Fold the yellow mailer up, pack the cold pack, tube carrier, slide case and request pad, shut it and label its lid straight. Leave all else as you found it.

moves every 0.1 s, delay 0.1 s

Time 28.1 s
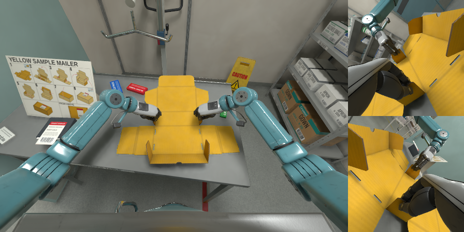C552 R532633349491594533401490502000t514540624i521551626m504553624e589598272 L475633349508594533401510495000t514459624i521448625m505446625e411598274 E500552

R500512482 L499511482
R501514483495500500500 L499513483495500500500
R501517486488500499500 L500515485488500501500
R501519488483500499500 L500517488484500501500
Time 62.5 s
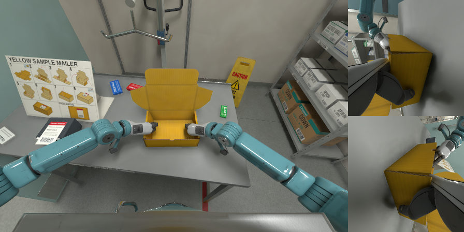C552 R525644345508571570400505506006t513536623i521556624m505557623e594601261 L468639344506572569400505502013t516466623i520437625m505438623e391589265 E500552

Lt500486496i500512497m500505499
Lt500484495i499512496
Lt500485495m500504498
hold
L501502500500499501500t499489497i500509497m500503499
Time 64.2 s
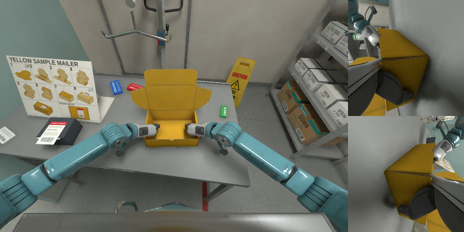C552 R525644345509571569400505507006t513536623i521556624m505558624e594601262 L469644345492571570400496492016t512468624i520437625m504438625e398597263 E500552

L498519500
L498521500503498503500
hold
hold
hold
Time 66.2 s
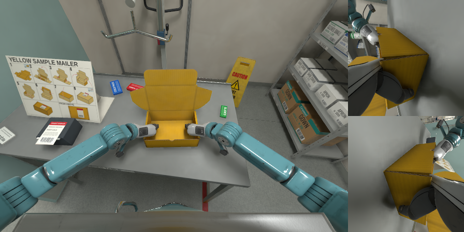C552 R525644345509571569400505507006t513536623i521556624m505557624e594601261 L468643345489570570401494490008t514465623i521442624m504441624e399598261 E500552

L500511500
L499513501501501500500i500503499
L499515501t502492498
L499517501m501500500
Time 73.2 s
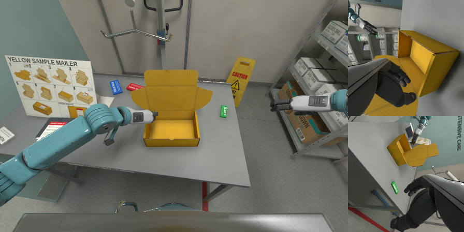C552 R609604338511588547404497528072t515503624i521590625m504590625e634549242 L468619344491570571400494493026t515474624i521433625m504433625e393590267 E500552

hold
hold
hold
B502503504
B507510510
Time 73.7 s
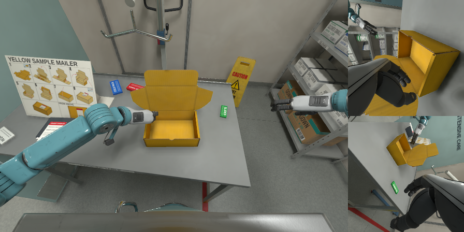C552 R609605338511588547404497528072t515503624i521590625m504590625e633549242 L468619344491570571400494493026t515474624i521433625m504433625e392590267 E500552

B513517517
B519524524
B524530531
B527536537
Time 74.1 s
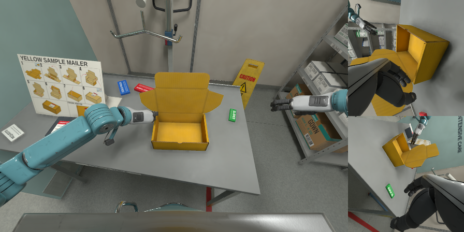C552 R608605338511588547404497528072t515503624i521590625m504590625e631549245 L468619344491570571400494493026t515474624i521433625m504433625e390590267 E500552

B530541542
B534545546
B537549550
B538552553
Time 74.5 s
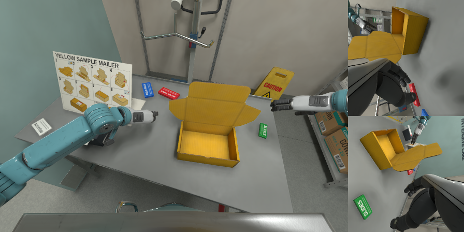C552 R609605338511588547404497528072t515503624i521590625m504590625e630549247 L468619344491570571400494493026t515474624i521433625m504433625e389590267 E500552

R499500500 B539555555
B540556556
B541556556
B540554555
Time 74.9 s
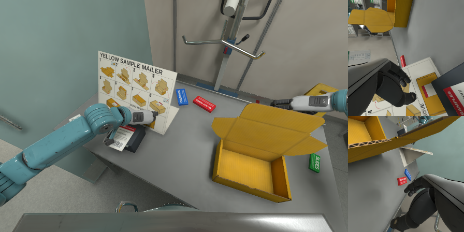C552 R609605337511588547404497528072t515503624i521590625m504590625e630549247 L469619344491570571400494493026t515474624i521433625m504433625e389590267 E500552

B539552554
B537550551
B534547548
B531543544
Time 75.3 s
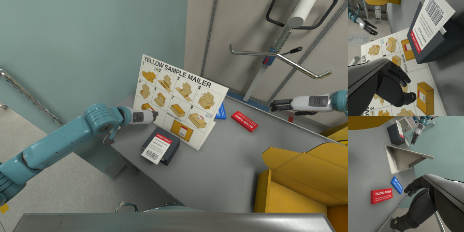C552 R609605337511588547404497528072t515503624i521590625m504590625e631549246 L469619344491570571400494493026t515474624i521433625m504433625e390590267 E500552

B528538538
B524532532
B520525526
B515518520
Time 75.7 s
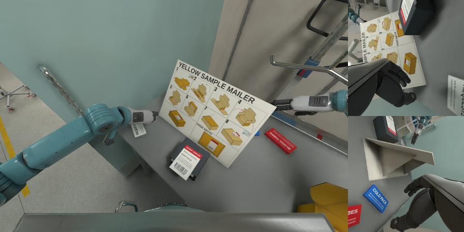C552 R609605337511588547404497528072t515503624i521590625m504590625e633549243 L469619344491570571400494493026t515474624i521433625m504433625e392590267 E500552

B510512513
B504506506
hold
hold
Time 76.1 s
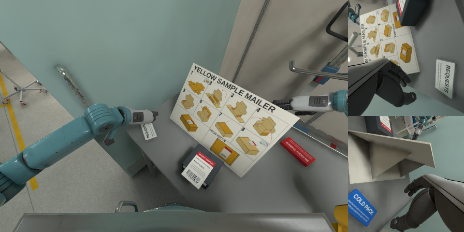C552 R609605337511588547404497528072t515503624i521590625m504590625e634549241 L469619344491570571400494493026t515474624i521433625m504433625e393590267 E500552

hold
hold
hold
hold
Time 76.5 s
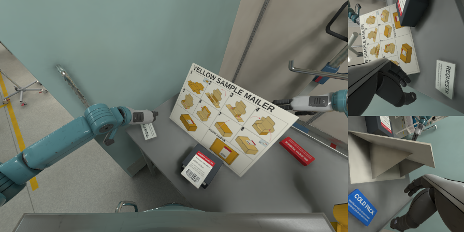C552 R609605337511588547404497528072t515503624i521590625m504590625e634549241 L469619344491570571400494493026t515474624i521433625m504433625e393590267 E500552

hold
R500500493502501502500
R501500488504503502500e502453495
R503500486505505502500e500450495 Le500500500
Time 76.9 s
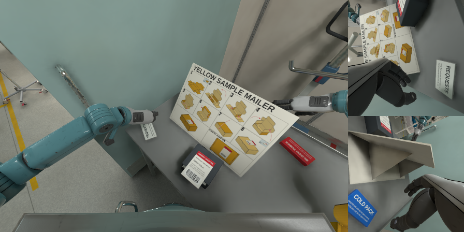C552 R608605336510587549404495529072t515503624i521590625m504590625e634540240 L469619344491570571400494493026t515474624i521433625m504433625e393590267 E500552

R506500485505506502500e498463494
R508501485505506502500
R508501484505506502500
R506502486504505503500
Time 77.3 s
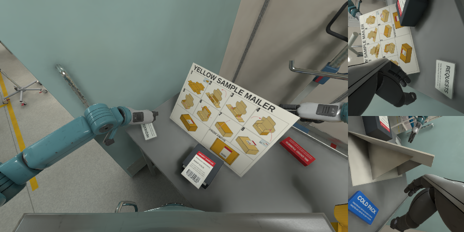C552 R611604330513583554407490537072t515503624i521590625m504590625e634528236 L469619344491570571400494493026t515474624i521433625m504433625e393590267 E500552

R506516496496502505500e503522495
R508532510488498506500
R506540522481493504500
R503542526477490502500
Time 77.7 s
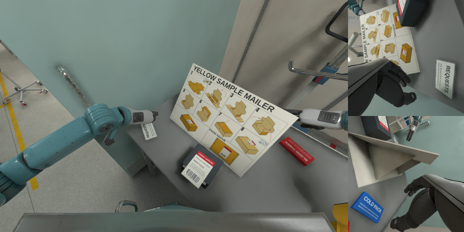C552 R614614330507588547408487538072t515503624i521590625m504590625e634544241 L468619344491570571400494493026t515474624i521433625m504433625e393590267 E500552

R500539526477491500500
R498535523479491498500
R497532521481490498500
R496522515487493499500
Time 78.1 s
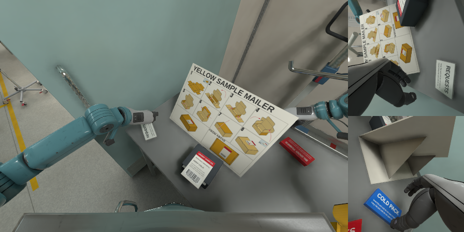C552 R613630339502599517404497527072t515503624i521590625m504590625e623566265 L469619344491570571400494493026t515474624i521433625m504433625e393590267 E500552

R497509507494497499500
hold
hold
hold
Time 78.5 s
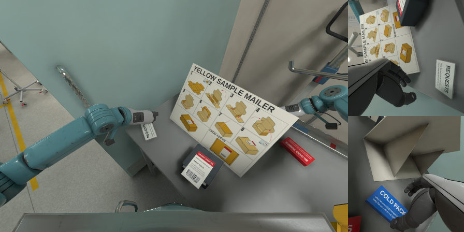C552 R613634342502600508403500522072t515503624i521590625m504590625e619567271 L469619344491570571400494493026t515474624i521433625m504433625e393590267 E500552

hold
R499511499t500503500i500499500m500499500
R499521498t500504500
R500524498t501508500i500496500m500498500
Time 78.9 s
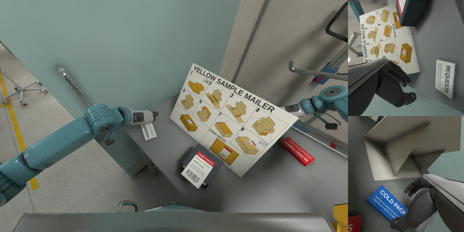C552 R612637341502600508403500522070t515505624i521590625m504590625e618569271 L469619344491570571400494493026t515474624i521433625m504433625e393590267 E500552

R500521499t500502500i500499500m500499500
R500516500t500505500i500496500m500497500
R500511500t500498500i500499500
R500506500
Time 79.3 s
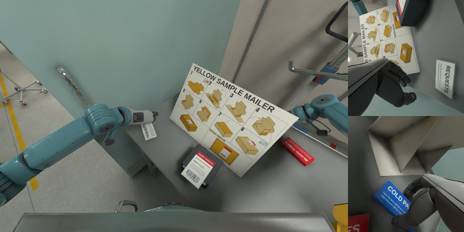C552 R613645341502600509403500522062t515510624i521586625m504588625e615572273 L469619344491570571400494493026t515474624i521433625m504433625e393590267 E500552

Ri500501500
hold
Rt500504500i500497500m500497500
Rt500506500i500495500m500495500
hold
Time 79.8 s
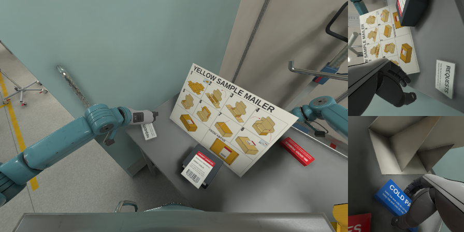C552 R612646341502600509403500522061t515509624i521585625m505585625e615573273 L469619344491570571400494493026t515474624i521433625m504433625e393590267 E500552

Rt500505500i500495500m500495500
Rt500501500i500499500m499500500
Rt500506500i500497500m500499500
Rt500511500i500494500m500498500
Rt501514499i500492500m500496500
Ri500492499
Rt501513498i500490499m500494499
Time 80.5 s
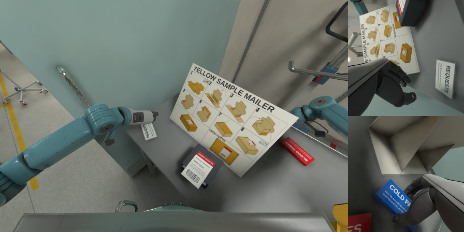C552 R612646341502600509403500522053t515513624i521581626m504582625e615572273 L469619344491570571400494493026t515474624i521433625m504433625e393590267 E500552

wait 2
R500486500499499500500 L487500483
R501471499498499498500 L474500466
R502457495493497494500 L467500458
R503452488488494491500 L470499461
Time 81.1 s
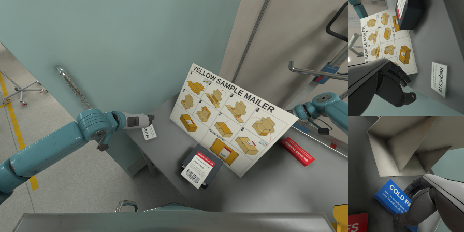C552 R613638340504600506402503521053t515513624i521581626m504582625e618568271 L462619335491570571400494493026t515474624i521433625m504433625e383585257 E500552

R504454480487493491500 L482500476
R504460470487493491500
R501466461489494493500
R498472456491495495500
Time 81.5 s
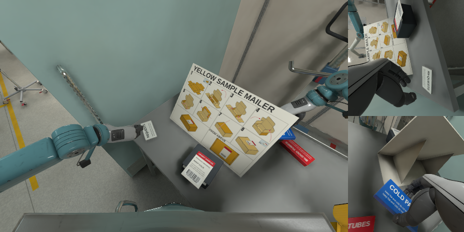C552 R615620330518598489402519510053t515513624i521581626m504582625e625558266 L455619326491570571400494493026t515474624i521433625m504433625e378581251 E500552

R494477452493496496500
R491481450495497498500
R487486449497497500500
R483489450
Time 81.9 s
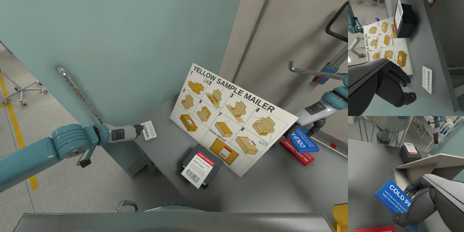C552 R612611310524595483403525502053t515513624i521581626m504582625e633549250 L455619327491570571400494493026t515474624i521433625m504433625e378581251 E500552

R476492452500499502500
R470494455502500504500
R463496461504500506500e501473469
R457499469506501508500e499481475
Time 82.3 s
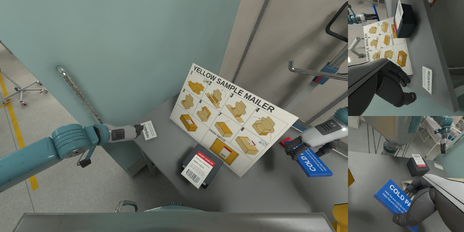C552 R602607290522596485403523501053t515513624i521581626m504582625e635536234 L455619327491570571400494493026t515474624i521433625m504433625e378581251 E500552

R452501481508502509500
R449501491509502509500
R448502501509502509500
R448503510509502509500
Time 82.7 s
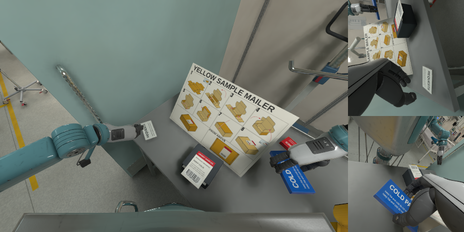C552 R581608283511599496401512505053t515513624i521581626m504582625e635533231 L455619327491570571400494493026t515474624i521433625m504433625e378581251 E500552

R449503517509503509500 L500500500
R451503521510503509500
R452502524510503508500
R456502524509502507500
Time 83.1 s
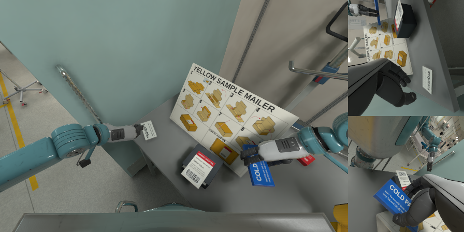C552 R560609291500600509401499510053t515513624i521581626m504582625e634544242 L455619327491570571400494493026t515474624i521433625m504433625e378581251 E500552

R472501516505501505500
hold
R499499501501500501500
hold
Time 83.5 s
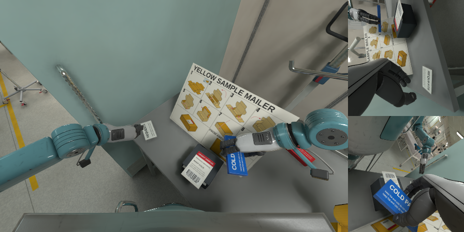C552 R550609297494599515401493511053t515513624i521581626m504582625e633550247 L455619326491570571400494493026t515474624i521433625m504433625e378581251 E500552

R500500500
B498498496
B492492485
B484485469
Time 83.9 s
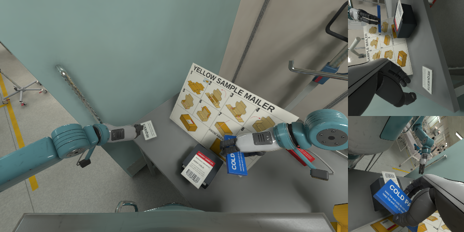C552 R550609296494599515401492511053t515513624i521581626m504582625e634550245 L455619326491570571400494493026t515474624i521433625m504433625e379581251 E500552

B476478454
B469472443
B465468435
B463467432
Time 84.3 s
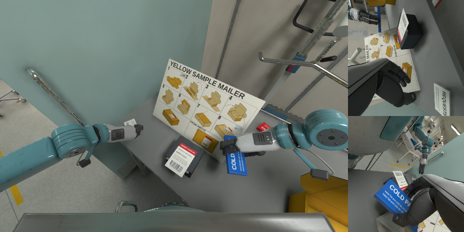C552 R550609296494599515401492511053t515513624i521581626m504582625e636549241 L455619326491570571400494493026t515474624i521433625m504433625e381581252 E500552

B464468433
B467471438
B472476447
B479481460
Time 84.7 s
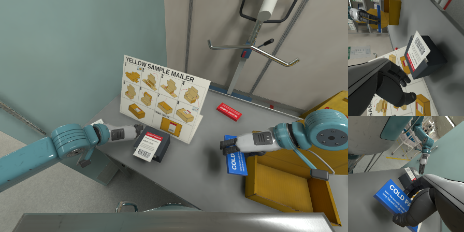C552 R550609297494599515401492511053t515513624i521581626m504582625e634549244 L455619327490570571400493493026t515474624i521433625m504433625e379581252 E500552

B488488475
B496495489
B501493489
B503483475
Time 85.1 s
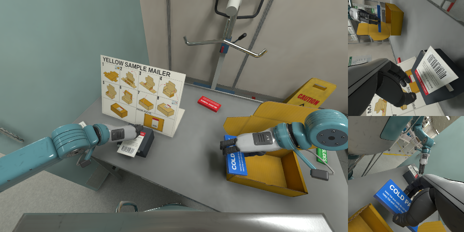C552 R550609297494599515401492511053t515513624i521581626m504582625e634550247 L455619327491570571400494493026t515474624i521433625m504433625e378581252 E500552

B504470457
B504460444
B504455437
B504455435
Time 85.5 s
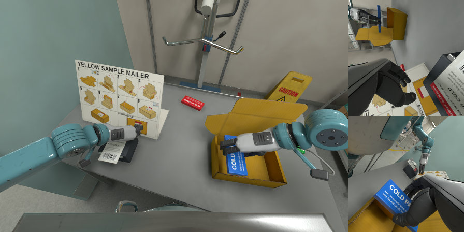C552 R550609297494599515401492511053t515513624i521581626m504582625e636549244 L455619326491570571400494493026t515474624i521433625m504433625e381581254 E500552

B504458439
B503464448
B503473462
B502485478
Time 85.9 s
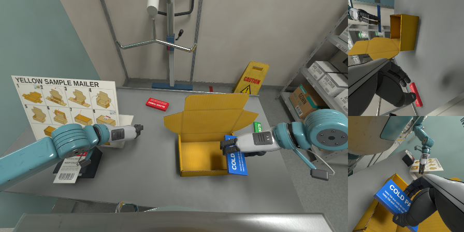C552 R550609297494599515401492511053t515513624i521581626m504582625e634549246 L455619326490570571400493493026t515474624i521433625m504433625e378581252 E500552

hold
hold
hold
hold
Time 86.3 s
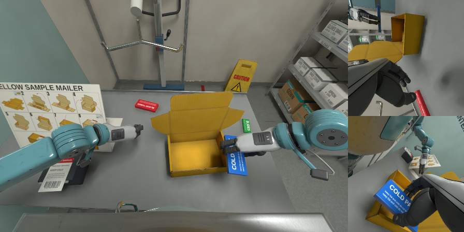C552 R550609297494599515401492511053t515513624i521581626m504582625e633550247 L455619327491570571400494493026t515474624i521433625m504433625e378581251 E500552

hold
hold
hold
R485512512498492497500
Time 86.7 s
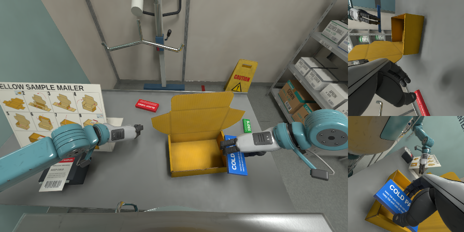C552 R550609297494599515401492511053t515513624i521581626m504582625e633550247 L455619327491570571400494493026t515474624i521433625m504433625e378581251 E500552

R471525525495485494500
R463530532495485494500
R465527529497490496500
R478516516499495498500
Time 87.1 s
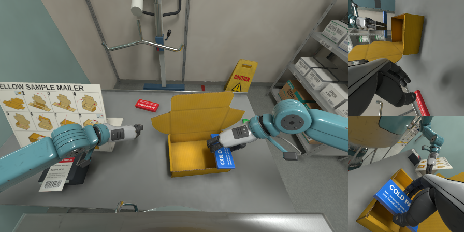C552 R539619306499600509400499494053t515513624i521581626m504582625e620568268 L455619326491570571400494493026t515474624i521433625m504433625e378581251 E500552

hold
R500500500501500500500
hold
hold
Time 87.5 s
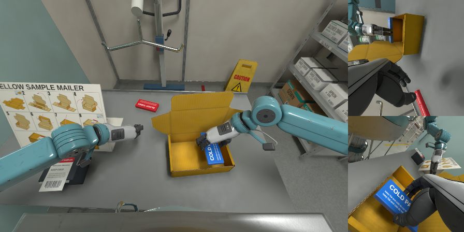C552 R535622309500600508400500491053t515513624i521581626m504582625e618569271 L455619327491570571400494493026t515474624i521433625m504433625e378581251 E500552

R501506505
R501515510i498491499m501495499
R501526508
R500533503
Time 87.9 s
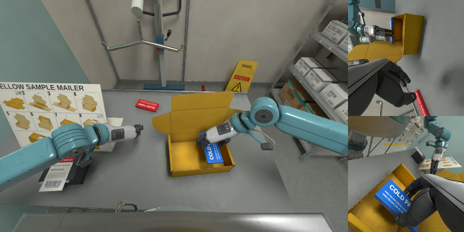C552 R535626312499600509400500491053t515513624i520581625m505582625e616572271 L455619327491570571400494493026t515474624i521433625m504433625e378581251 E500552

R500536500
R500535499
R500527500
R500518500t500510499i500493499m500496499
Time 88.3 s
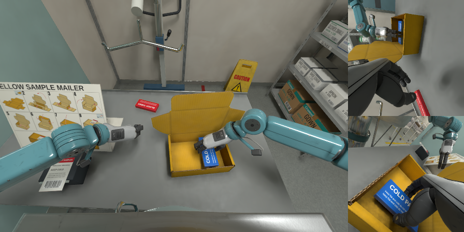C552 R535641312499600508400500491053t515513624i520581625m505582625e613578270 L455619327491570571400494493026t515474624i521433625m504433625e378581251 E500552

R500509500t500503500i500498500m500499500
Rt500499500i500501500m500501500
Rt500499500i500502500m500502500
Rt500499500i500502500m500502500
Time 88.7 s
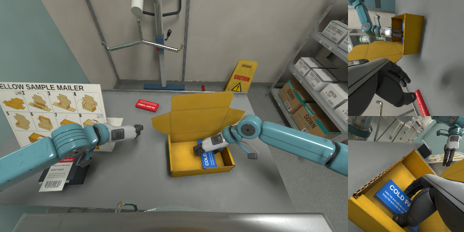C552 R535645312499600509400500491056t515511624i520583625m505583625e613579270 L455619327491570571400494493026t515474624i521433625m504433625e378581251 E500552

Rt500498500i500502500m500503500
Rt500497500i500503500
Rt500497500i500502500
hold
Ri501500500
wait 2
R500480499e506489502 L502504519495489495500t500506500i501493500m500493500
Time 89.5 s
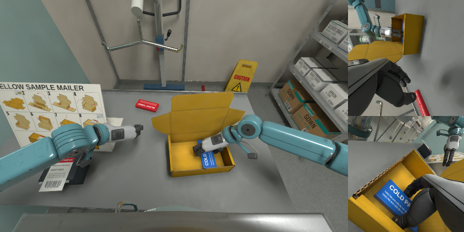C552 R535644312499600509400500491062t515508624i521585625m505586625e613579270 L455619327491570571400494493026t515474624i521433625m504433625e378581251 E500552

R501460498e511481503 L504509539490479491500t500512500i501487500m500488500
R502451499e511479503 L506511548487474489500t500516500i500483500m500484500
R505454499499500502500e511480500 L506510548487474488500t500517500i500484500m500484500
R520464498497500507500 L505510547488473488500
